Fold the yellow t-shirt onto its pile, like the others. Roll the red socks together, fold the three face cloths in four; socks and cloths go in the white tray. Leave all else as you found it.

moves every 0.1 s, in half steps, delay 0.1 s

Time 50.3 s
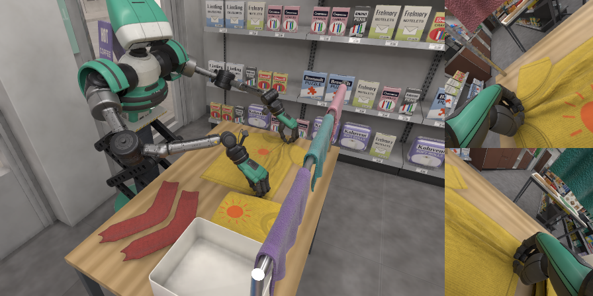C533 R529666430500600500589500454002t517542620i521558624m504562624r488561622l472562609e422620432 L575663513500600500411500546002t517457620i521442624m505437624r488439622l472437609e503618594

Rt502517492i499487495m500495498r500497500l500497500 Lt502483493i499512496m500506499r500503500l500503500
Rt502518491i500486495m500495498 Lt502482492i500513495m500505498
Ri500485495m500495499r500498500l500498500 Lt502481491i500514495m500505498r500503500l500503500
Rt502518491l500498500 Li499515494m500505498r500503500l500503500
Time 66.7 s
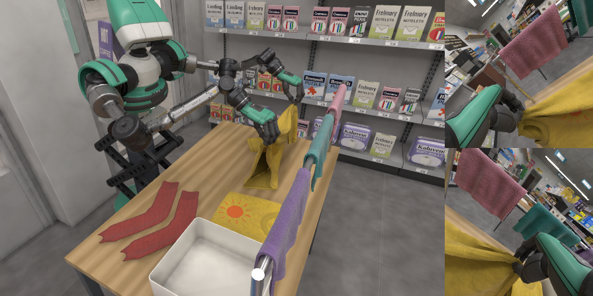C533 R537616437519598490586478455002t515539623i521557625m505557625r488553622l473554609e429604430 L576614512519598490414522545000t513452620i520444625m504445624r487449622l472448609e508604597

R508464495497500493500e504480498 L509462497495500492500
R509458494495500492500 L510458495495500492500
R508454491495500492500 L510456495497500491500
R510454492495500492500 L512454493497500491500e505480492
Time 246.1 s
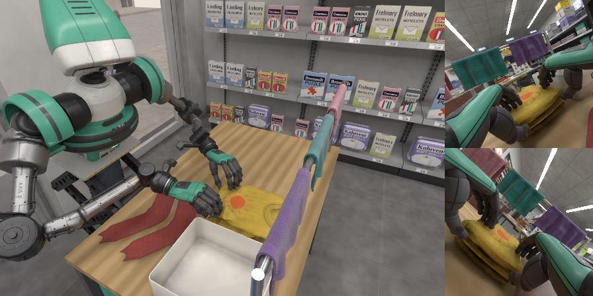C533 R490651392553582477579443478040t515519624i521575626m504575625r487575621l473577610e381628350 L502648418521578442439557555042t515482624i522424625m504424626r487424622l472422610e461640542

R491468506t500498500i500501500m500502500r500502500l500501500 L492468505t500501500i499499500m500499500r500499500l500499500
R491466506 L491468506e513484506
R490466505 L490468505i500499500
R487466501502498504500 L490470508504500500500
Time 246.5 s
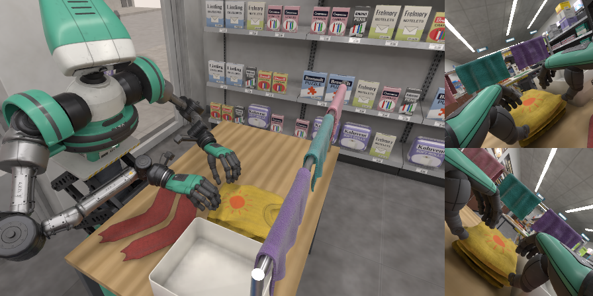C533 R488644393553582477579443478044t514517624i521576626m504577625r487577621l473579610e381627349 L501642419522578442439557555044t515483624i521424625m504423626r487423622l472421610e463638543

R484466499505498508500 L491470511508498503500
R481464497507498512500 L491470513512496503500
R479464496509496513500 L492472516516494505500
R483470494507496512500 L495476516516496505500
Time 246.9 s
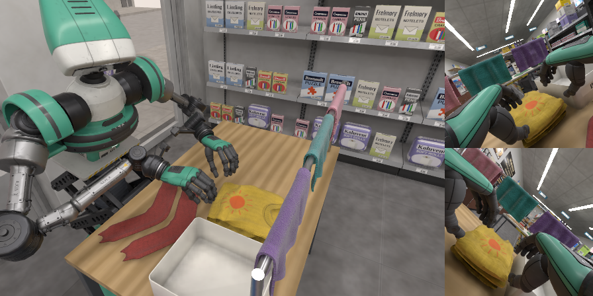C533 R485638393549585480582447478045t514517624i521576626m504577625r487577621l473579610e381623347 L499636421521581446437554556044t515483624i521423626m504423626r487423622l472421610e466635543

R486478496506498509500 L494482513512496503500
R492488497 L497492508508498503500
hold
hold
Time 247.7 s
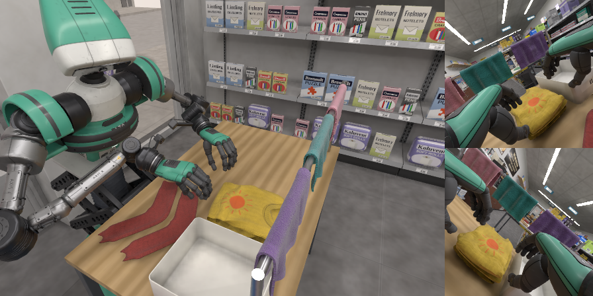C533 R482633392544588484585453477045t514517624i521576626m504577625r487578621l473579610e380620345 L497633424520587454434547559044t515483624i521423626m504423626r487423622l472421610e469632542

B470479501
B461473502
B456469502
B452467502
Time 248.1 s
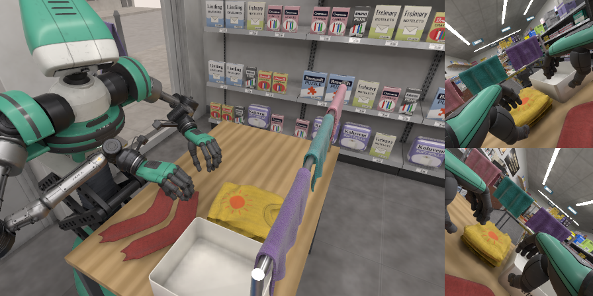C533 R467633391544588484585453477045t514517624i521576626m504577625r487578621l473579610e367620344 L482633423520586454434547559044t515483624i521423626m504423626r487423622l472421610e456632541

B452467501
B455469502
B460472502
B467477501
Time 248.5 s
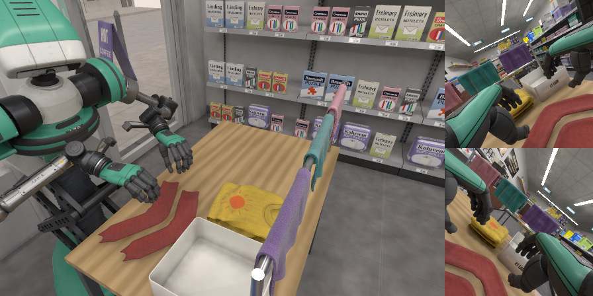C533 R443633389545588485585453478045t514517624i521576626m504577625r487578621l473579610e345620342 L459633421521586454434547559044t515483624i521423626m504423626r487423622l472421610e433632539

L504502500500500500500 B476483500
B486491500
hold
hold
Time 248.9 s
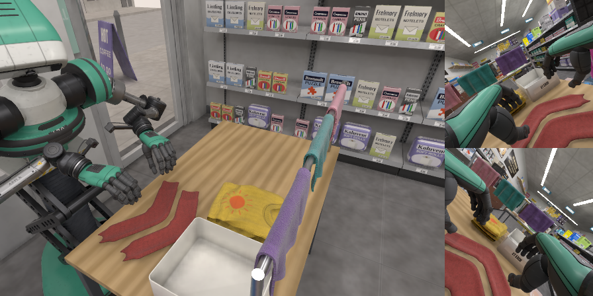C533 R433633388545588485585453478045t514517624i521576626m504577625r487578621l473579610e332620340 L448633420521586454434547559044t515483624i521423626m504423626r487423622l472421610e420632537

hold
hold
hold
hold
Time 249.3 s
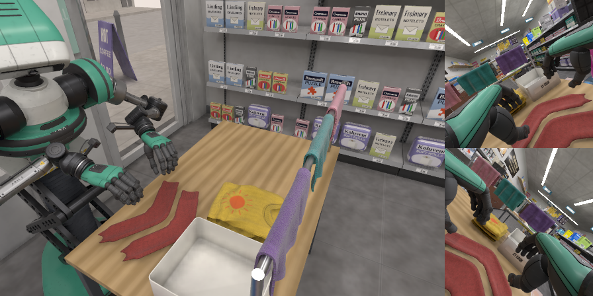C533 R434633388544588485585453478045t514517624i521576626m504577625r487578621l473579610e332620341 L449633420521586454434547559044t515483624i521423626m504423626r487423622l472421610e420632538

hold
hold
hold
hold
R498500496502498501500t501501500m500499500r500499500 L503502502502504501500i500501500
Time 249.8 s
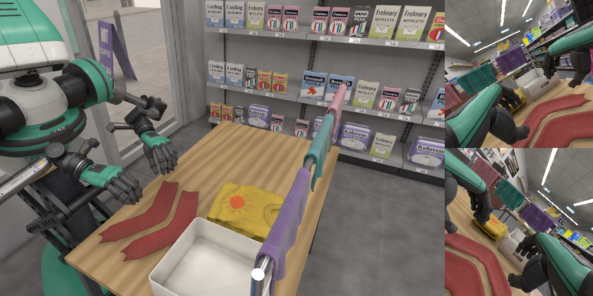C533 R434633388545588485585453478045t514517624i521576626m504577625r487578621l473579610e332620340 L449633420521586454434547559044t515483624i521423626m504423626r487423622l472421610e420632538

R498504492502494504500i500499500m501500500l500499500 L509504504503506502500t500499500m500501500r500501500l500501500
R499510483502488508500m500499500 L517508506508512503500
R501514477502482511500r500499500 L522512510511518505500
R500516471504476512500t500505500i500497500m500498500 L528514511514524504500i500501500m500501500
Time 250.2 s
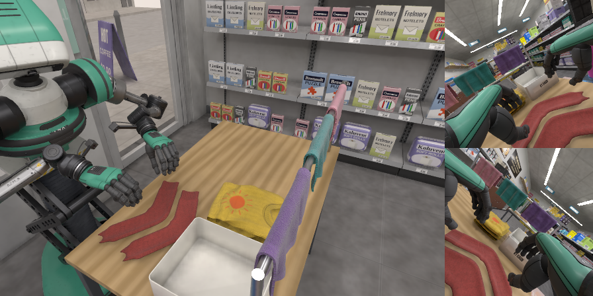C533 R433634387543590487588456481044t515517624i521576626m504577625r487577621l473578610e329618339 L450634421518588456436545563043t515482624i521424626m504424626r487423622l472422610e421630539

R497518467505474515500t500502500i500499500r500498500 L532518513517526504500r500501500l500501500
R497520465504472517500t500504500i500497500r500499500l500499500 L535520516518530505500t501496500i500503500m500502500
R499522464504472517500t500499500i500499500r500499500 L538520515519530503500t500498500i500502500r500502500
R500524467502472516500i499500500m500499500l499498500 L536520514518530502500t500497500i500502500l500501500
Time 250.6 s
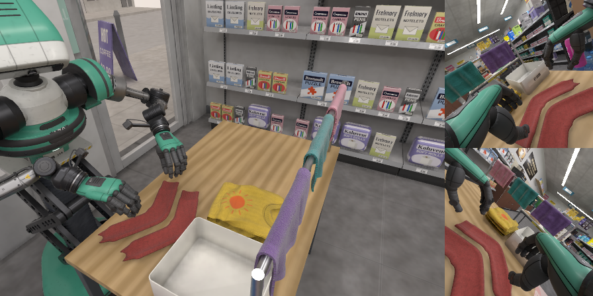C533 R433638381534594497594465496039t515520624i521574626m504575625r487575621l473578610e322612336 L456638424508593464448535578041t515481624i521425626m504425626r487424622l472423610e425622542

R501524469502472516500t500499500i500501500r500499500 L531522511516532501500t500501500
R500524474500474514500m500499500 L525522509516530501500t500500501l500501500
R501522479499476513500i500499500r500498500l500499500 L522520507514526500500t500501500i500501500m500501500r500501500l500501500
R501522484498480511500t500505500i500497500m500499500r500499500 L517522504513524499500t500499500
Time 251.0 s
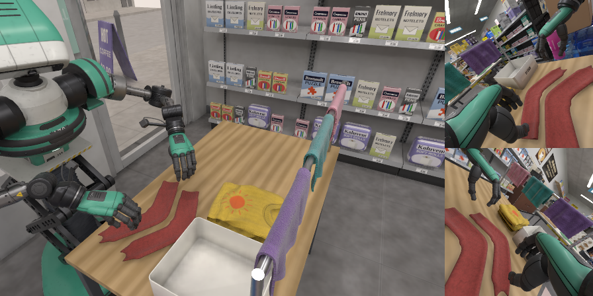C533 R432643375524597503596476514039t515520624i521574626m504574625r487575621l472576609e320608335 L463642426500597474465524591038t515480624i521427625m504426626r487426622l472423610e428619539

R503522488498480511500t500501500i500499500m499500500r500499500l500499500 L515524503511522498500t500498500r500501500l500501500
R502526489498482511500t500505500i500497500m500498500 L513524501511522498500t500499500
R502528489498482511500t500499500i500500499r500499500l500499500 L511526502511522498500r500501500l500501500
R502530489496482509500i500500499 L511528502509522497500m500501500
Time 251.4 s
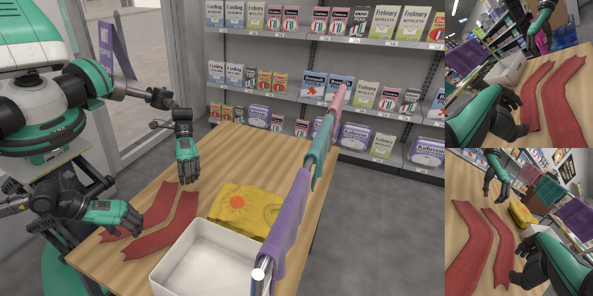C533 R433648372516599505595483528035t515522624i521572626m504573625r487573621l472575609e322608335 L466647427498598483481517597036t515479625i521428625m504427625r487427622l472424610e431619535

R503530492496482509500t500499500i500501500r500499500l500499500 L511530502509522497500t500499500i500501500r500501500l500501500
R503530492496484507500 L510528499509520497500m500501500
R502528494496484507500t500501500i500499501m500499500r500499500l500499500 L507526500509518497500r500501500l500502500
R502524494497486505500t500504499i500499500e515500503 L506522502507516497500t500499500m500501500
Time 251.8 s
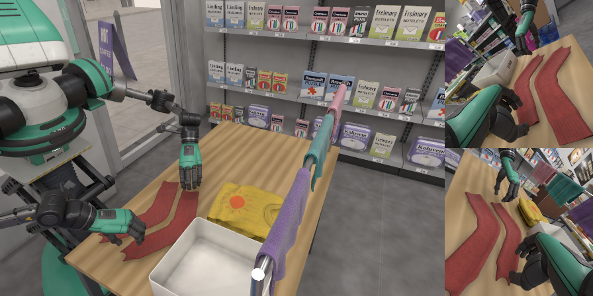C533 R433655370509599504591490540035t515522624i521572625m504572625r487572621l472574609e326609336 L469653428498599490496510599035t515478625i521429625m504428625r487428622l472425610e432621530

R502518497498490506500t500501500i500499500m500499500r500499500l500499500 L506518502504514498500i500501500r500501500
R501512498498494503500 L504512500504510498500t500499500m500501500
R498510499499496502500 L503510499504506498500
R499506497
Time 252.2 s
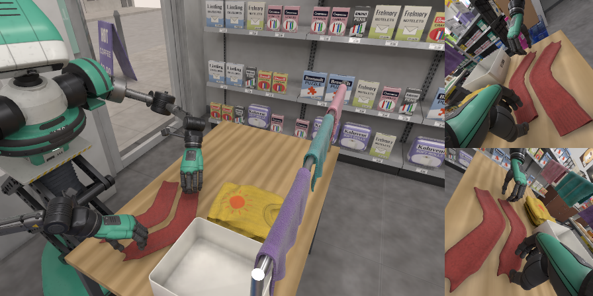C533 R433659369505600503588494547032t515523624i521571625m504571625r487571621l472574609e328610336 L470657428499600494506506600033t515478625i521429625m504429625r487429621l472427610e433621527

R501502498500498500500
hold
R499498502
hold
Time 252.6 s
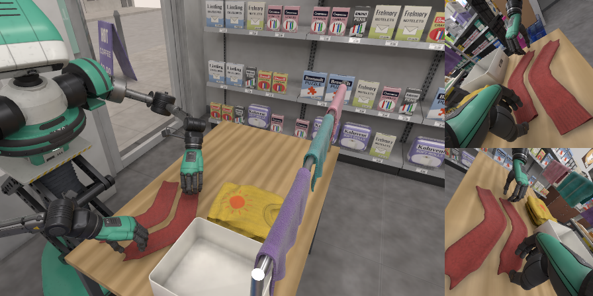C533 R433660369505600503587494549032t515523624i521571625m504571625r487571621l472574609e329610336 L470658428500600495507505600033t515477625i521430625m504429625r487429621l472427610e433621526

R498500499 L499502502
R498504499 L500504500
R498508499 L500508500
R498514499 L500512500
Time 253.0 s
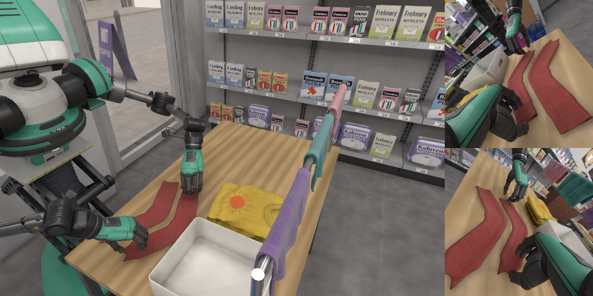C533 R433660369505600503587494549032t515523624i521571625m504571625r487571621l472574609e328610336 L470658428500600495507505600033t515477625i521430625m504429625r487429621l472427610e433622526

R498516499 L500516500
R500518500 L500516500
R500514500 L500514500
R498512499 L500510500
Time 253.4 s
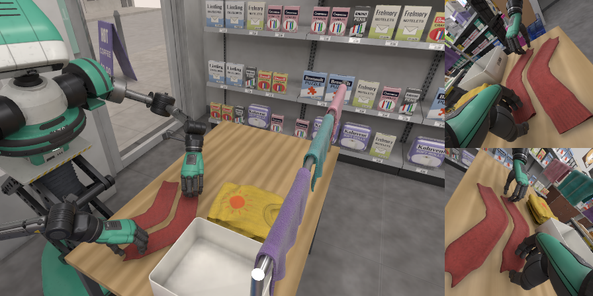C533 R433663369505600503587494549032t515523624i521571625m504571625r487571621l472574609e328611337 L470661428500600495507505600033t515477625i521430625m504429625r487429621l472427610e433623526

R497506501 L500506500
hold
hold
R500500500
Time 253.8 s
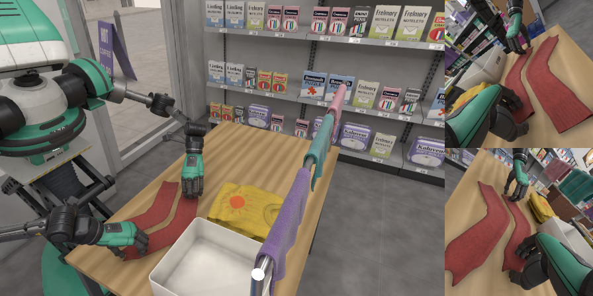C533 R433665369505600503587494549032t515523624i521571625m504571625r487571621l472574609e328612337 L470663428500600495507505600033t515477625i521430625m504429625r487429621l472427610e432623526

hold
hold
hold
L498500499
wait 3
R500500500 L500500500
R500502500 L500502500
hold
hold
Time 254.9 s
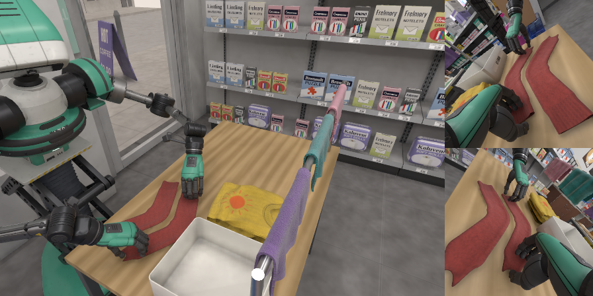C533 R433665369505600503587494549032t515523624i521571625m504571625r487571621l472574609e328612337 L470663428500600495507505600033t515477625i521430625m504429625r487429621l472427610e432623526

L500500500
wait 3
R500500500
hold
hold
R500502500 L500502500t499499500
R500504500 L500504500
hold
hold
L500502500
R501502498t500502500i500498500m500498500r500498500l500498500 Lt500499500r500503500l500502500
Rt500504500m500499500r500494500l500494500 L501502498t500494499i500503500m500502500r500506500l500506500
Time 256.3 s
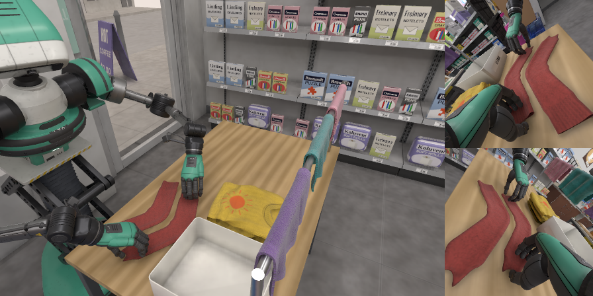C533 R433665369505600503587494549032t515523624i521571625m504571625r487571621l472573609e328612337 L470663428500600495507505600032t515477625i521430625m504429625r487429621l472427610e432623526

R502502501t500508498i500496499m500498499 L500502496t501491498i500505499m500503499r500506500
R505502503t500512498i500494499m500497500r500495500l500495500 L499502494t501488498i500506499m500503499l500505500
Rt501511498l500497500 L499500494t500494499i500503499r500503500
R503498502m500497500r500498500 Lt500494499i500504500m500502500l500502500
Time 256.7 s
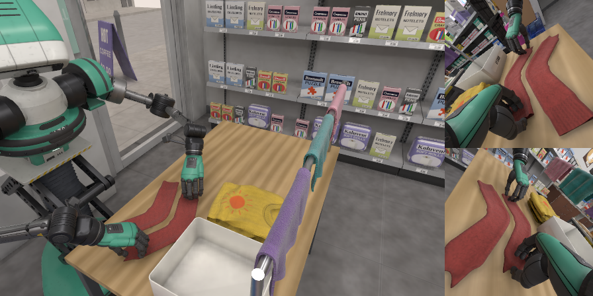C533 R433666369505600503587494549019t515532623i521565625m504568625r487565621l472567610e329612337 L470663427500600495507505600019t516467623i521435625m504432624r487435621l472433610e433624525

R503498502t500505499i500496500m500497500r500497500l500497500 L500498496t500495499m500503500r500502500l500502500
R505500503i500496499m500497499r500497500l500497500 L500500496i500504500r500502500
Rt500503499m500497499r500497500l500496500 L499500494t500496499i500504499m500503500r500503500l500503500
R503500502t500503499i500497499m500497499r500497500 L499500494t500497499m500503500r500503500l500503500
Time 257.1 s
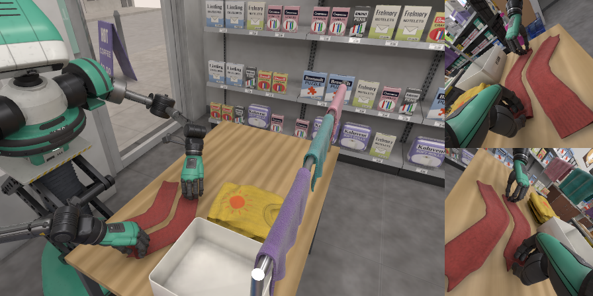C533 R434666369505600503587494549009t516538622i521561624m504564624r487562621l472564610e330612337 L470663426500600495507505600010t516462622i521438625m504435624r487438622l472435610e433624524

R503498502m500498500 Li500503499
R503498502t500501500 L499500497t500498500m500502500r500502500l501502500
R503500502t500501500r500499500l500499500 L499500497
Ri500499500m500499500 Lt500498500i500501500m500501500
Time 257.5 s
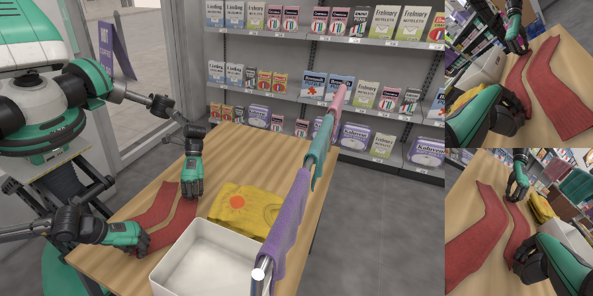C533 R435666370505600503587494549004t516540621i521559623m504562624r487559621l472562610e330613337 L470663425500600495507505600005t516460621i521441624m504438624r487441622l472439610e433624524

Rt500501500r500499500l500498500 Li500502500m500501500r500501500l500502500
Rt500501500m500499500 Lt500498500m500502500r500502500
Ri500499500m500499500r500499500
Rt500501500 Lt500497500i500502500m500502500r500502500l500501500
Rt500501500i500499500m500499500r500499500l500499500 Lt500497499i500503500l500502500
Rt500502500i500499500m500499500r500499500 Lm500502500r500502500
R500498500 L500498500t500497499i499504499r500502500l500502500
R500494500i500498500m500499500r500499500l500499500 L500496500m500502500
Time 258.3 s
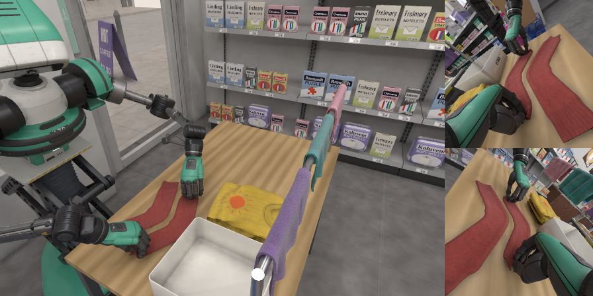C533 R435666370505600503587494549001t516542622i521557624m504560624r487557621l473559609e331613337 L470663425500600495507505600000t516458622i521443625m504442624r487444622l473442610e433624523

R499490502t500502499m500498500r500499500 L500490500497500501500t500496499
R498484503501500498500r500498500l500499500 L497484501r500501500l500501500
R496480502502500497500i500498500l500499500 L496480502497500501500i500504499m500501500
R496474502502500497500 L496476502496500500500r500501500
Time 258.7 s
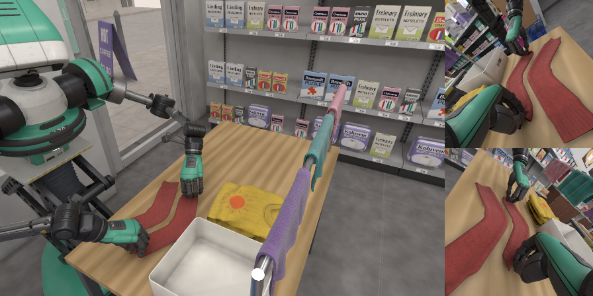C533 R435664370506600503587493549000t516543621i521557624m504558624r487556621l473558609e330612337 L470661425499600494507506600000t515457622i520443625m504443624r487446622l472444610e433624524

R497472501502500497500t500502500l500499500 L497470501496500500500t501496499l500501500
R496468502503500495500i500498499m500499500 L497468501494500501500i500505499r500501500
R496466502503500495500 L496466502494500501500m500501500
R495466504503500495500t500503499i500497499r500499500l500499500 L496466502494500501500t501495498r500501500l500501500
